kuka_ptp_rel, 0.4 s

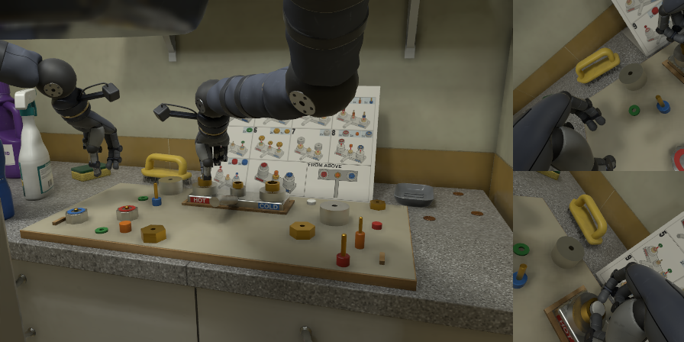R joints 44 0 -61 58 18 -50 32, 610 79 70, 2 2 -100, 91 41 3, 8, tips 18 31 106, 18 62 108, 6 45 63, -10 42 56, -22 42 51. L joints 52 59 -84 103 27 -49 69, 531 283 110, 0 0 -100, -100 -2 0, 43, tips 15 -18 125, 23 -76 126, 6 -76 125, -10 -40 66, -21 -39 59. Torso joints 907. Camera -262 -254 335, 94 23 -26, 23 -97 -1

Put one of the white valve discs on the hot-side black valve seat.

R: PTP_REL {A1 -0.01, A2 0.06, A3 0.01, A4 0.08, A5 0.03, A6 -0.03, A7 -0.02}
R: GRIP(9.7)
R: SET_thumb({thumb_x 0.4, thumb_y -5.4, thumb_z 2.4})
R: SET_index({index_x -0.8, index_y 7.9, index_z 3.4})
R: SET_ring({ring_x 0.5, ring_y -0.3, ring_z -0.7})
